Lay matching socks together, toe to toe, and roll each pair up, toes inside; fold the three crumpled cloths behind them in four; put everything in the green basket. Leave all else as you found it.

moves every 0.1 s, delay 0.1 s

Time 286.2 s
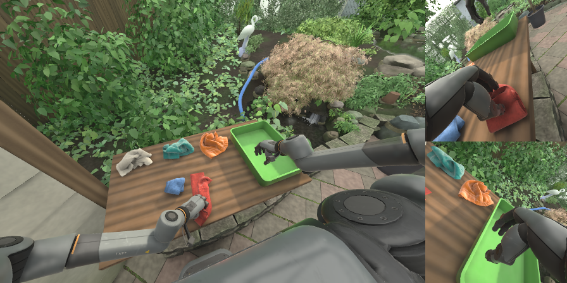C547 R565638357500600500467500594045t516516624i526577625m506578625r485578621e618530285 L490673305510599513441517421026t517474624i525432624m506432625r485432621e396587253

hold
Lt501500500
Lt501503500i500498500m500498500r500498500
L501500501500501501500
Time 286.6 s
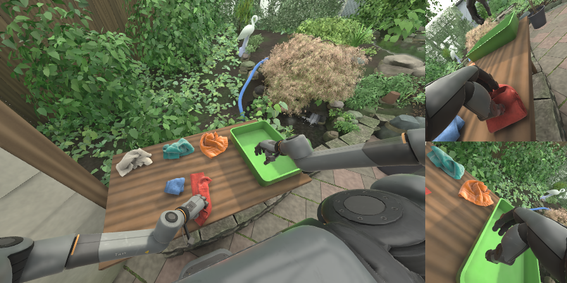C547 R565638357500600500467500594045t516516624i526577625m506578625r485578621e618530285 L490673305511598514441517421026t517474624i525432624m506432625r485432621e396587253

L502500502499502502500t500506500i500496500m500496500r500496500
L502500502498503502500t500505500
L502500503497503502500t500506500i500496500m500496500r500496500
L502501503497503502500t500506500i500496500m500496500r500496500
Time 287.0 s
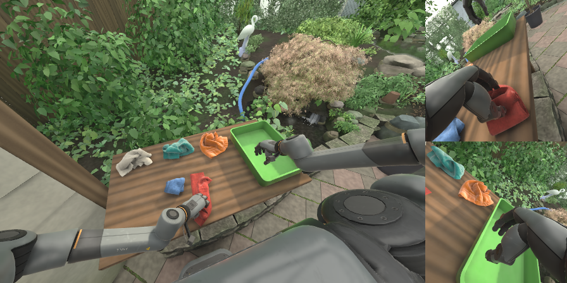C547 R565638357500600500467500594045t516516624i526577625m506578625r485578621e618530285 L490674306509599511438514423035t517480623i526428624m506428625r485428621e397586256

L502501503497503502500t500506500i500496500m500496500r500496500
L502501502497502502500t500506500i500496500m500496500r500496500
L502501502496501503500
L503501502495500505500
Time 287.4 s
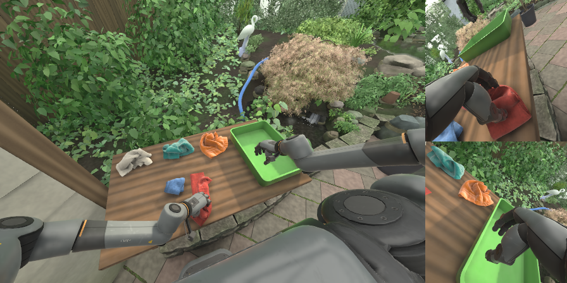C547 R565638357500600500467500594045t516516624i526577625m506578625r485578621e618530285 L491674307506600506435509424047t517486623i526423624m506423625r485423621e399582261

L502502502493500506500i500499500m500499500r500499500
L502504501492500507500
L501504502492500507500i500499500m500499500r500499500
L501503501493500506500
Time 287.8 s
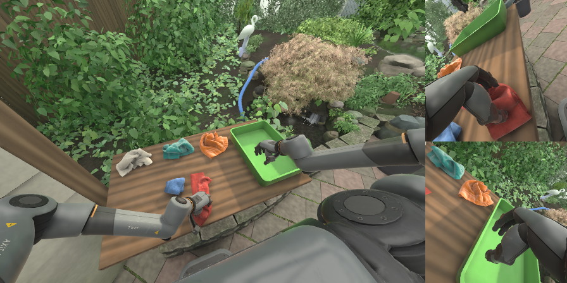C547 R565638357500600500467500594045t516516624i526577625m506578625r485578621e618530285 L491675307496600496435494424050t517488623i526422624m506422625r485422621e403577271

L500502500496500504500t500502500i500497500m500497500r500497500
hold
Lt500504500i500495500m500494500r500495500
L499501499i500495500m500494500
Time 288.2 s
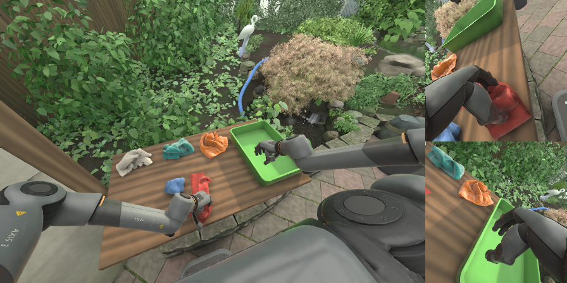C547 R565638357500600500467500594045t516516624i526577625m506578625r485578621e618530285 L491676307492599491435487425053t517489623i527420624m506420625r484419621e407573277

L498501498t500504500i501494500m500493499r500496500
L498501497501500499500i501493500m500493499r500497500
L497501497i501493500m500493500r500496500
L497501497501500499500t500502500i501493500m500493500r500496500
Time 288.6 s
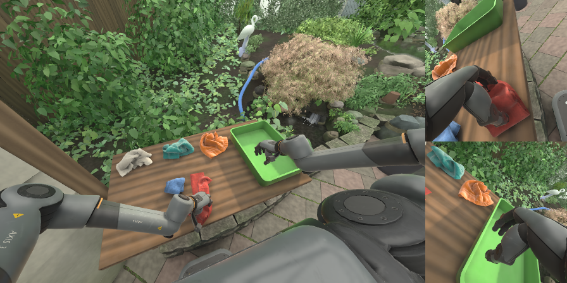C547 R565638357500600500467500594045t516516624i526577625m506578625r485578621e618530285 L490676306492599492435489425063t517493623i527414624m506413624r484415621e406573275

L497501497501500499500t500503500i501493500m500493500r500496500
L497501497501500498500t500504500i501493500m500494500r500496500
L498501497501500499500t500504500i501494500m500494501r500496500
L498501497501500499500t500504500i501495500m500495501r500496500
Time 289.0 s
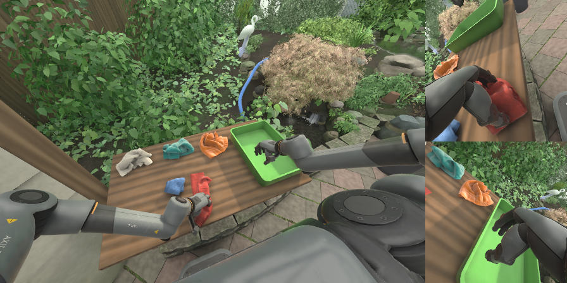C547 R565638357500600500467500594045t516516624i526577625m506578625r485578621e618530285 L489676305494600493435491425074t517496623i528406625m506406624r484410621e404575273

L498500498501500499500t500505500i501494500m500494501r500495500
L498500498501500499500m500495500
Li500498500m500497500
Li500504500
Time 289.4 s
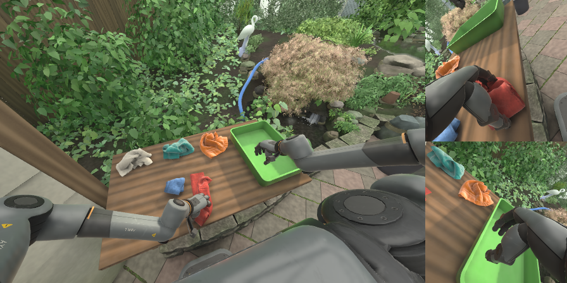C547 R565638357500600500467500594045t516516624i526577625m506578625r485578621e618530285 L489676304496600495435494424085t516502623i529400625m506400625r483405621e402576270

L500501500m500501500
Li500504500
Lm500502500
Lt500501500r500499500
L499498499502500498500
L498495498505500496500t500501500i500499500r500499500e491506487
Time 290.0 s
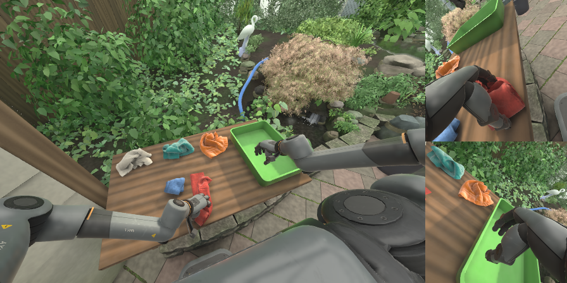C547 R565638357500600500467500594045t516516624i526577625m506578625r485578621e618530285 L489676304496600496435494424083t516502623i528404625m506402624r483404621e402576270

L498493497508500494500r500499500
L497492497510500492500
L496493497509500492500t501501500i500499500r500499500
L496495497508500492500t501499500i500502500m500501500r500501500
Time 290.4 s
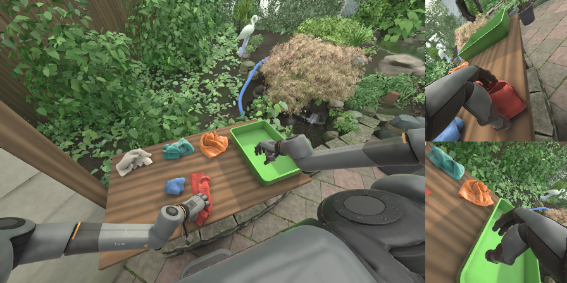C547 R565638357500600500467500594045t516516624i526577625m506578625r485578621e618530285 L488673303506600508435510425084t516503623i528403625m506402625r483403621e396580260

L497497498507500494500t500496500r500505500
L497500497506500495500t500499500i500501500r500501500
L498500497505500496500t500498500i500501500r500504500
L497501496505500496500t500494501i500505501m500503500r500505500
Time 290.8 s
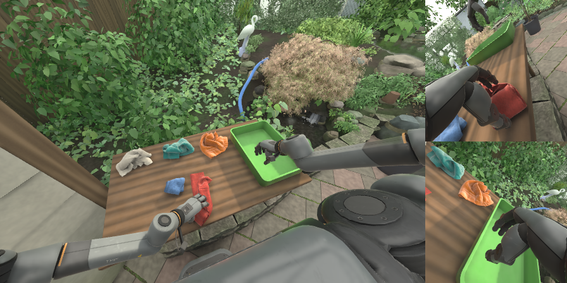C547 R565638357500600500467500594045t516516624i526577625m506578625r485578621e618530285 L487672302515597517436523426081t517501623i528405625m506403625r483406621e393587247

L497501497504500496500t500496500i500504500r500503500
L496501496504500496500t500496500i500505500m500505500r500503500
L497501496504500496500t500497500i500503500m500505500r500503500
L497502496504500497500t500496500i500504500m500505500r500504500e503510475
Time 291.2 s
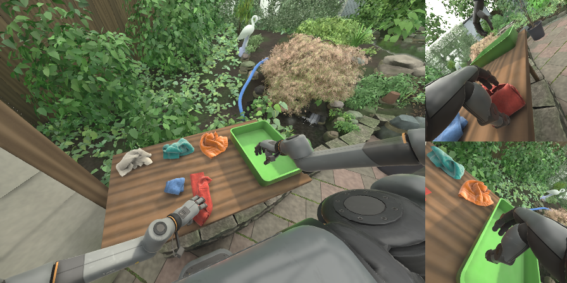C547 R565638357500600500467500594045t516516624i526577625m506578625r485578621e618530285 L486672301520595524438531428072t517496624i528410625m506407625r484410621e392592236

L497501496504500497500t500496500i500505500m500505500r500504500
L497501496503500497500m500505500r500504500
L503499497503501496500t500496500i500505500m500505500r500504500e519523457
L500500497503501497500t500496500i500504500m500505500r500504500e536532437
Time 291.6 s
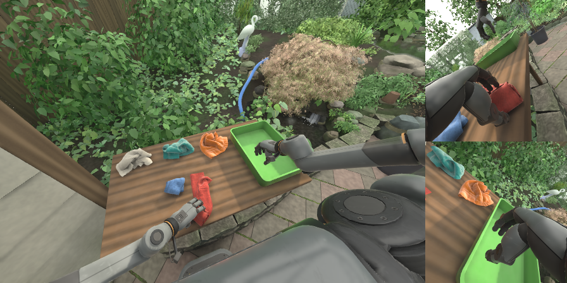C547 R565638357500600500467500594045t516516624i526577625m506578625r485578621e618530285 L485672300525593528439538430062t517493624i527415625m506413625r484415621e394597225

L493504495502499499500t500496500i500505500m500505500r500505500e541527439
L492504495t500496500i500504500m500505500r500505500e536517455
L496503497502499499500t500496500i500505500m500505500r500505500e527510472
L497503499502500499500t500496500i500504500m500505500r500504500e519506483
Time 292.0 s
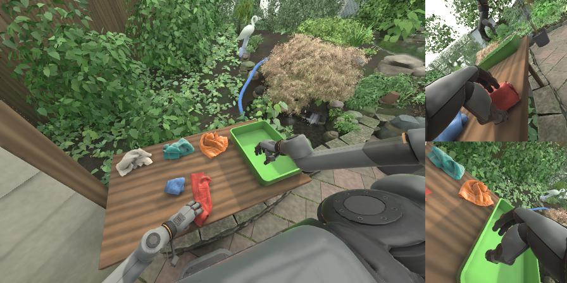C547 R565638357500600500467500594045t516516624i526577625m506578625r485578621e618530285 L484673298527591531440541431052t517488624i527420625m506419625r484420621e409607202

L498502500501500499500t500496500i500505500m500505500r500504500e513504489
L499501500t500496500i500504500m500505500r500504500e508503494
L501502500499500501500t500496500e493498506
L501502500498500502500t500499500m500501500r500504500e476492521
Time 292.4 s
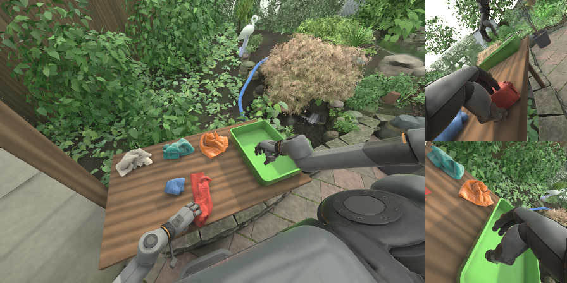C547 R565638357500600500467500594045t516516624i526577625m506578625r485578621e618530285 L483674298528591532441543431042t517483624i526425625m506425625r485425621e416609196

L504497502498501502500t500494499i500504499m500502499r501506500e491498511
L502499502496501504500t499497500i500501500m500501500r500501500e523510489
L499505500493499506500t500495500i500503500m500502500r500504500e532513485
L498506498492499507500t500491499i500505500m500503500r500503500e522509493
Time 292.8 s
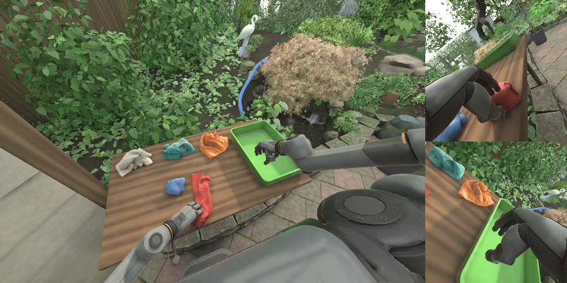C547 R565638357501600500467500594045t516516624i526577625m506578625r485578621e618530284 L484674298523593527438536430035t517479623i526428624m506427624r485429621e416610198

L500504500491500507500t501486497i499509498m500505499r500505500
L500504502490500508500i499508498m500506499r500504500
L500504503491500508500t500495499i500505499r500504500
L500503501493500506500t500502501i500501501r500504500
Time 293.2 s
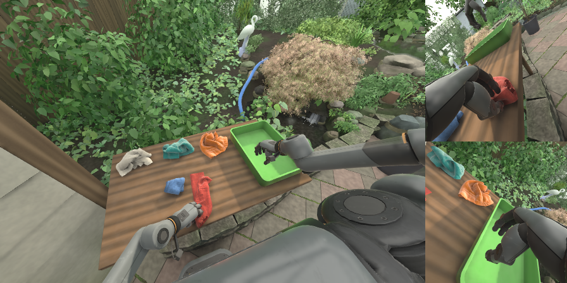C547 R565638357500600500467500594045t516516624i526577625m506578625r485578621e618530285 L484676298513598515436520426017t518467621i525435623m506432623r486434621e424613197

L500503500496500504500t500505502i500499501m500501501
Lr500502500
Li500500501m500501501r500502500
Lt499502500r500502500
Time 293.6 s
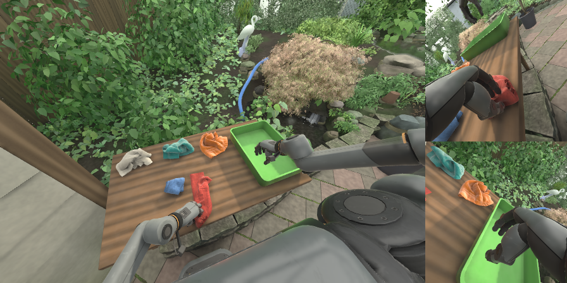C547 R565638357500600500467500594045t516516624i526577625m506578625r485578621e617530285 L484676299508599511435513425020t518471623i525435624m506433624r486437621e427615199

L499504499r500502500
L499504499501500499500t499502500i500499500r500499500
L499505500502500498500i500498500m500500501r500496500
L500505500503500497500t500502500i500497500m500499500r499494500
